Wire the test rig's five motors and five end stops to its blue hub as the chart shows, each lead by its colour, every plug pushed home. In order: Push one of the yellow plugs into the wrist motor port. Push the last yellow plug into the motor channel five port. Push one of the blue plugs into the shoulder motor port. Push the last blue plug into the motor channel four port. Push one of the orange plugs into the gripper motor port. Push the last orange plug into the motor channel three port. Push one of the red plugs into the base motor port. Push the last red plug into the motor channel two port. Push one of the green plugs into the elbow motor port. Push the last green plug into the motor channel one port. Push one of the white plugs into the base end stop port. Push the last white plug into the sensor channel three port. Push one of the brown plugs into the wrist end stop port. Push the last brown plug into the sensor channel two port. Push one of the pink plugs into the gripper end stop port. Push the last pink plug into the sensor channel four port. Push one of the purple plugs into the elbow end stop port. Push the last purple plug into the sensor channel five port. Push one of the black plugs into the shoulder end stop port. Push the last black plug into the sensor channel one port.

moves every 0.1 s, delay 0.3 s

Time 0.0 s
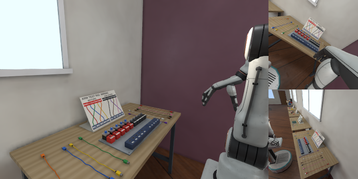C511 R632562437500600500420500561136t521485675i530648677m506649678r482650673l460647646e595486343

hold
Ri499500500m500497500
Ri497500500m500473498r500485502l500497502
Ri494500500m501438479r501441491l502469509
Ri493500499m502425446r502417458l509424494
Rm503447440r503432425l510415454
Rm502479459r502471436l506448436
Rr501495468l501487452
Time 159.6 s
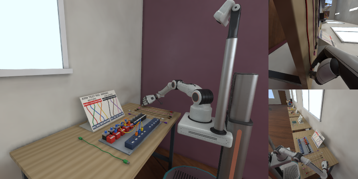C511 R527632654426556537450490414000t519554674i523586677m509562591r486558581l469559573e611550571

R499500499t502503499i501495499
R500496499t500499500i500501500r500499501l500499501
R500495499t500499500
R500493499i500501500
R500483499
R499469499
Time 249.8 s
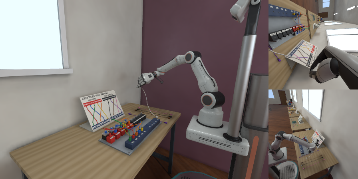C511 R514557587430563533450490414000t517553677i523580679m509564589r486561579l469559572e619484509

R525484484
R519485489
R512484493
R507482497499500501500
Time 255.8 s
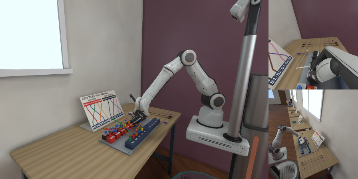C511 R502613510450576542564501576000t518553677i523580679m510564589r485562579l469559572e584490462

Ri502487496
hold
hold
hold
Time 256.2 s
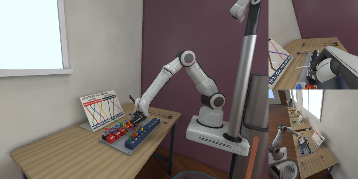C511 R501613509450576542564500577000t518552677i523581679m510564589r485562579l469559572e583491462

R501499501
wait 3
R502501500
R502503499
R502504499
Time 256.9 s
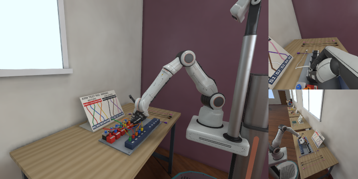C511 R501613510450576542564500577000t518552677i523581679m510564588r485562579l469559572e583491462

R501503499
R501503500
R501502500
R501502500
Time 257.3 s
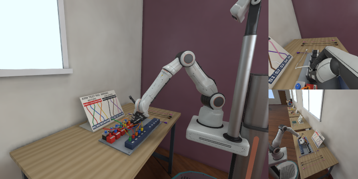C511 R502615509450576542564500577000t518552677i523581679m510564588r485562579l469559572e583492462

R502502500
Rt502515496i502486495
Rt502517495i502483494m500500501
Rt503520494i503481493
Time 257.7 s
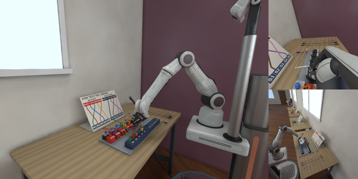C511 R502616509450576542564500577000t519552677i523581679m510564588r485562579l469559572e582492461

Rt504522492i504479492
R501501501t504528490i505474490
R500502501t505533487i505469486
R500504501i504468486
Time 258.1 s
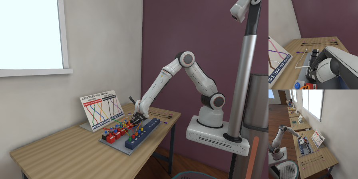C511 R502616509450576542564500577000t518552677i523580679m510564589r485562579l469559572e582492461

R501505502
R502507502
R502508501
R501509501
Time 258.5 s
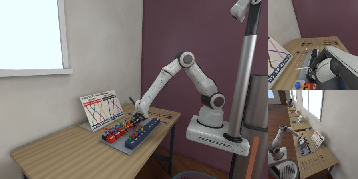C511 R501617509450576542564500577000t516554676i524580679m510564589r485562579l469559572e582493461

R501511502
R501512502t508532488i505468486
hold
hold
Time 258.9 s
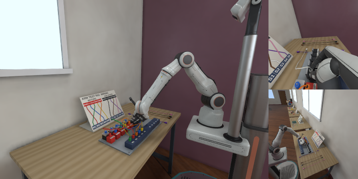C511 R501617509450575542564500577000t517554676i524580679m510564589r485562579l469559572e581493461

R502506501t505525491i503475490
R502503501t502508497i501491497
R501501501t500499500i501500500
R501499501t500499500i501501500
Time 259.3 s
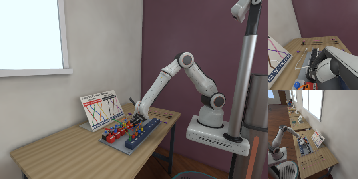C511 R501618509450575542564500577000t518554676i523580679m510564589r485562579l469559572e580494461

R501498500t500499500i500501500
R502496500t501498500i500502500
R506486497t501495500i499505499m500499502r500499502l500499502
R510475494t503493500i499507499m499501505
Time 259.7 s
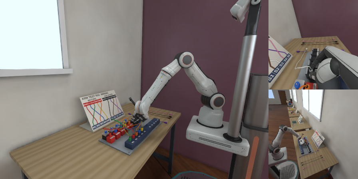C511 R501618509450576542564500577001t517551677i523582679m510564589r485562579l469559572e581493461

R512464492t503495500i499504499m499500507r500497508l500499506
R513458494500499499500m500496508r500498505l502496506
R510452504501496496500t501500500i499499500m500498509r500498509l502498508
R507453519503492492500t501500500r500499507
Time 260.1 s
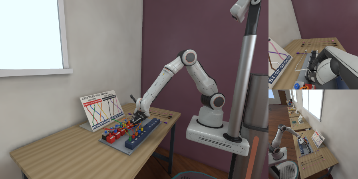C511 R504611507450576541564500577009t519546677i523588678m509564593r486560581l468558574e585490461

R506467542506484484500m500500503r500499506l500501504
R507482561508476476500m500500503l500500502
R508492568510473471500
R508496567512473470500
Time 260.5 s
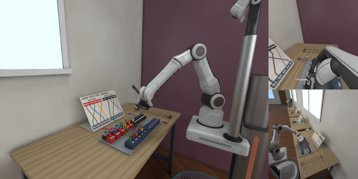C511 R508592511453579538556493583009t521544677i522588678m509562603r486557592l470556582e600480463

R508500564512473470500l501500501
R508504562512474469500
R507507559513475469500
R506511557513475469500
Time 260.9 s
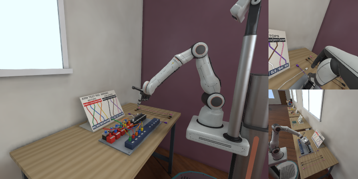C511 R512590536473590534516470594009t521545677i522588678m509562605r486557594l469556584e607477472

R507514555512475469500
R507517553512475469500
R507520548511476471500
R506521544510479473500
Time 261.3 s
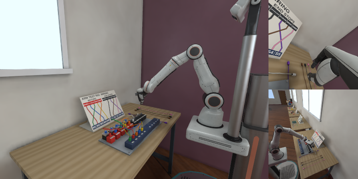C511 R518594565508589544456464582009t521545677i522588678m509562605r486557594l470556585e605479481

R505517534508483479500
R504512522505488487500
R503505510503494494500
R501501503
